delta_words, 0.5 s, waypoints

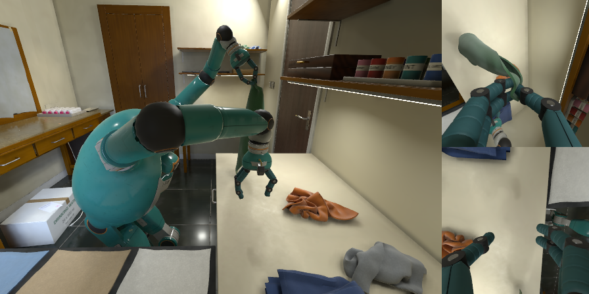R 114 369 557, 0 100 0, -100 0 -3, 69, tips 0 -44 145, 12 43 147, -12 42 147. L 146 41 944, 57 81 -17, 80 -59 -12, 0, tips 0 5 146, 12 -6 147, -12 -4 147. Base. Camera 1347, 0 36 93, 100 -1 0

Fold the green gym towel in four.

R right 0 open 1t500500500i500500500m500500500 L down 22 tipaway 3 cw 4 tipleft 1t500471480i500525485m500523487 B500500500
